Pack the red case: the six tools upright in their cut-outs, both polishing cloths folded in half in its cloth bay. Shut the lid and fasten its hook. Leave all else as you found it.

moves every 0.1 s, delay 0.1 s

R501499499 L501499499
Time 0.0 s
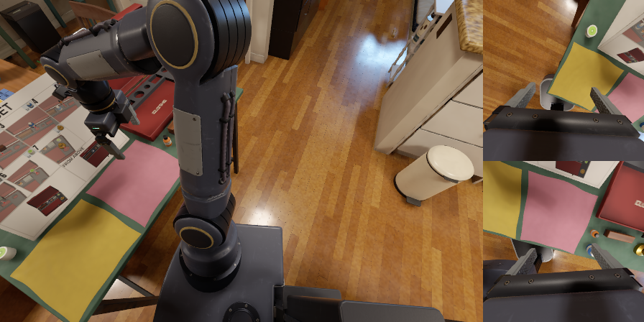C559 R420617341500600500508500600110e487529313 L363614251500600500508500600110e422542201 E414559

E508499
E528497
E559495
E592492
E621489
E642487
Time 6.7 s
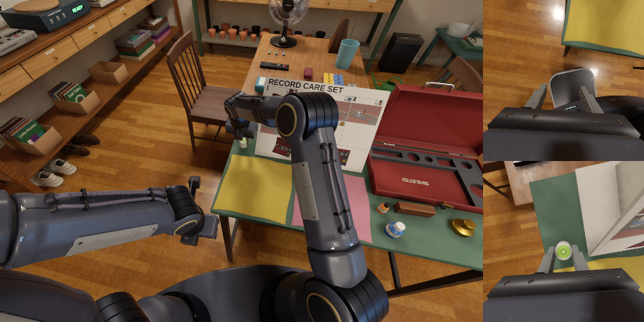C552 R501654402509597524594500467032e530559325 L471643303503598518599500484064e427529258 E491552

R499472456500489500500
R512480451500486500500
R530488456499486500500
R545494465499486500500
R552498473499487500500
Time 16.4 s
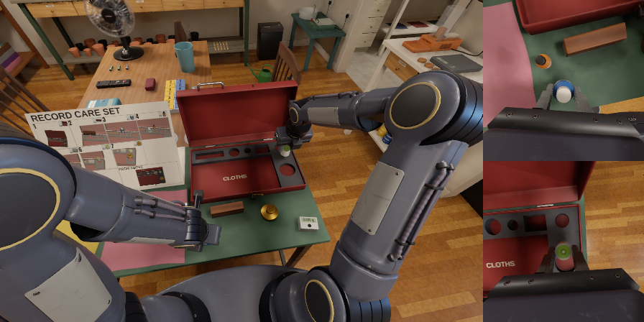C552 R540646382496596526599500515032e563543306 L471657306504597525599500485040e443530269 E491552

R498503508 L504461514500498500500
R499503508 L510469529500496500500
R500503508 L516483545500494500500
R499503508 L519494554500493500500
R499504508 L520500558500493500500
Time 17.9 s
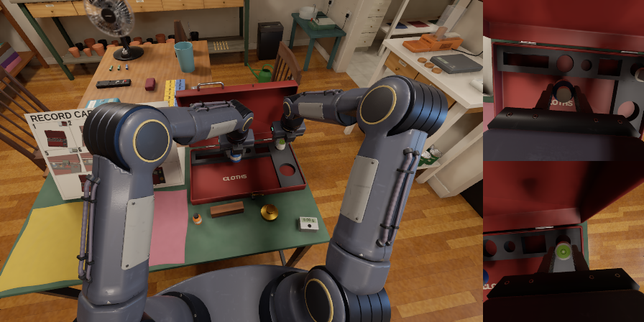C552 R538652395496596526599500515032e560551317 L493649381496597524599501514039e458555308 E491552

R498503507 L493514535
R498501505 L495509521
L498503507501499500500
L500498499
hold
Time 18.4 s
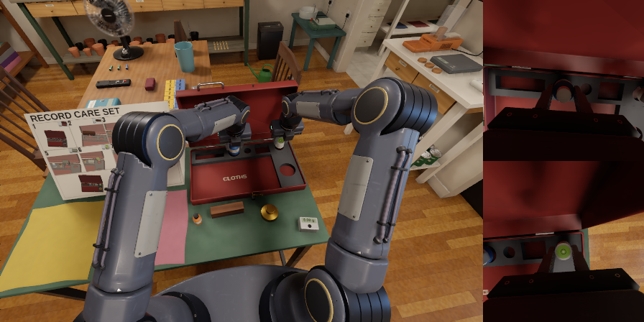C552 R538652397496596526599500515032e560553319 L492653391496597525599501515039e459563314 E491552

hold
hold
L498499499
R499499499
hold
hold
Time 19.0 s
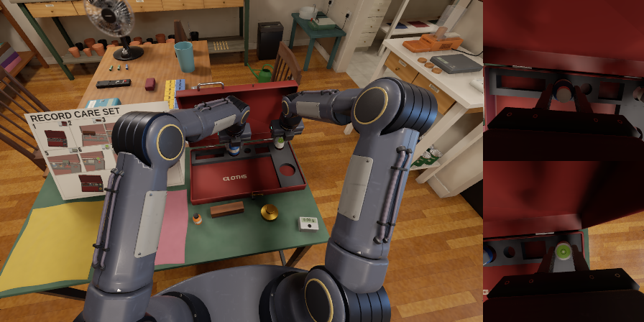C552 R538653397496596526599500515032e559553319 L491653391496597525599501515039e459563314 E491552

R499499499
hold
R499501499 L499500499
R499504499 L499503498501500499500
R500507498 L499507498
R500509498 L499508499
R500509499 L499509499
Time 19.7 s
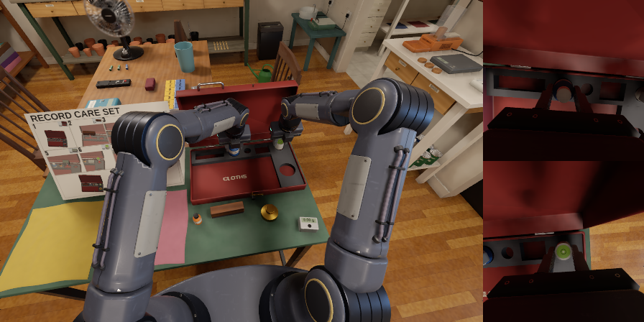C552 R538656397496596526599500515032e559554320 L491655390496597526599500515039e459563314 E491552

R500509499 L499509499
R500507499 L500506499
L500502499
R499500499
hold
hold
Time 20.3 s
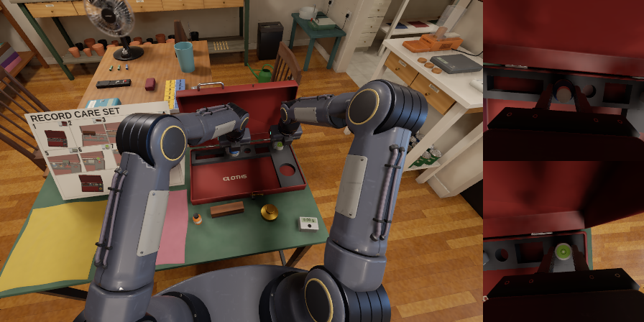C552 R538658398496596526599500515032e559555322 L491658391496597526599500515039e459564315 E491552

R499500499499500500510 L499499499500500500511
hold
R499500499500500500500
hold
hold
R500499499
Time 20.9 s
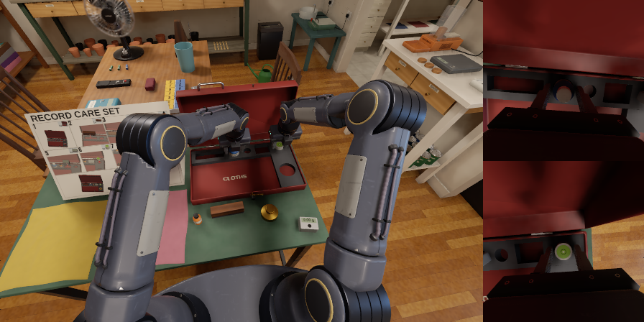C552 R538659397496597526599500515042e559555322 L491658390496597526599500515050e459564315 E491552

R500491494 L500491494
R501476487 L502476487
R500467477500500500511 L500467476500500500497
R498468468 L494469466
R494479459 L486479458
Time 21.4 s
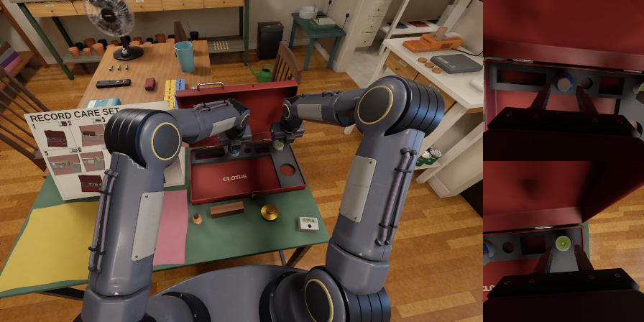C552 R538650391496597526599500515043e560547313 L491649384496597526599500515050e457554307 E491552

R489489450 L479490450
R486497444 L476498445
R485499442 L474500443e477474468
R486499443 L474499444
R486499443 L473500443
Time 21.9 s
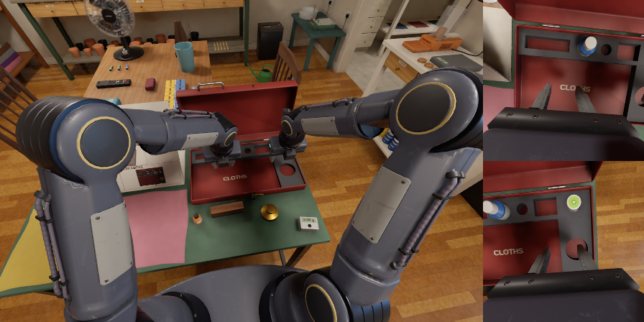C552 R532646365496597526599500515053e560536295 L480645358496596526599500515047e446539290 E491552

R485500442 L474501443
R485501442 L474501444
R485504442 L474504444
R486508445499500500500 L475508445
R490508457 L481509457
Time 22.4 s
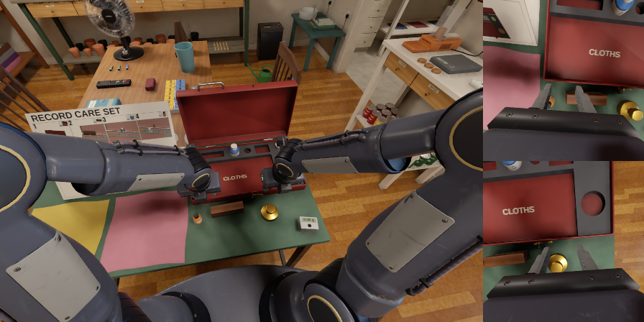C552 R524647335496597526599500515053e561531282 L466647329497596526599500515047e436531271 E491552

R495504478 L490505478
hold
R500500500
hold
hold
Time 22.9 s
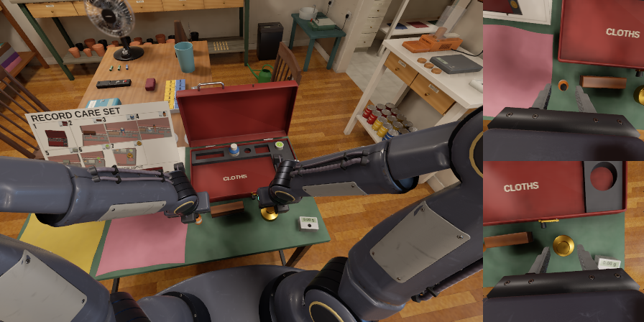C552 R522649327496597525599500515053e561531280 L462649321496597526599500515047e435530268 E491552

hold
L501499500500501500500
hold
L500499499500500500500
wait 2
R500510499 L500512499
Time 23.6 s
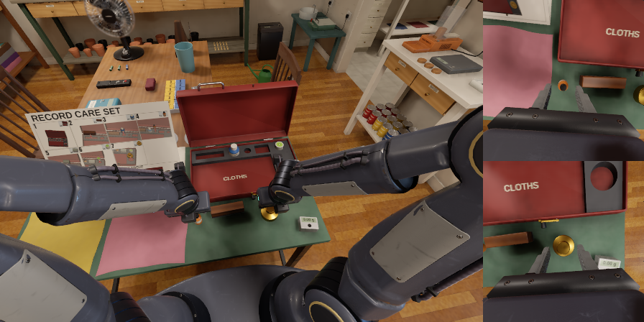C552 R522649327496597525599500515053e561531280 L462649321496597525599500515047e435530269 E491552

R499520499501499500500 L500525499
R499522499 L500530499
R500517499500500500472 L500524499500500500472
R500510498 L500514498
hold
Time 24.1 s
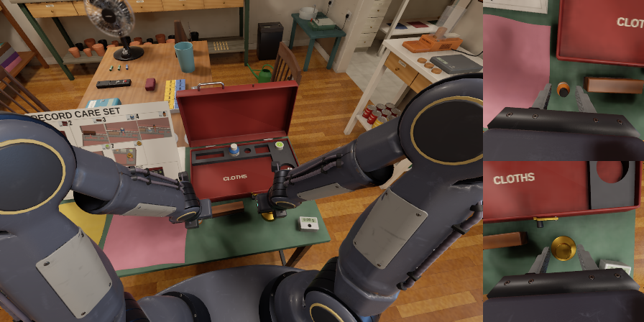C552 R522658327496597525599500515053e552532288 L462661321496597525599500515047e446533278 E491552

hold
hold
hold
hold
hold
R500497500500500500492 L500496499500500500494
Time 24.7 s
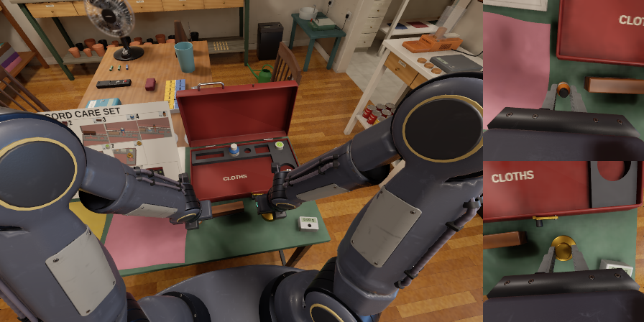C552 R522658327496597525599500515031e552532288 L462661321496597525599500515025e447533278 E491552

R500486500 L500480499
R500473500 L502464501
R500466500 L510461511
R503467503 L520469523
R512474513 L530482536
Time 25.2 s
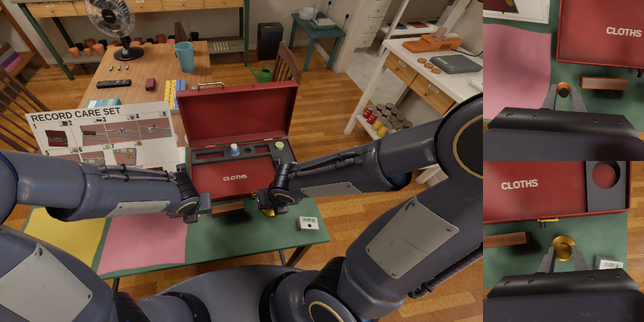C552 R522647327497597525599500515031e563531278 L465647324496597525599500515024e436531271 E491552

R521483522 L536494543
R526491528 L540500548501500500500
R528496529 L539501548
R528499529 L539500547501500500500
R527499529 L537500545
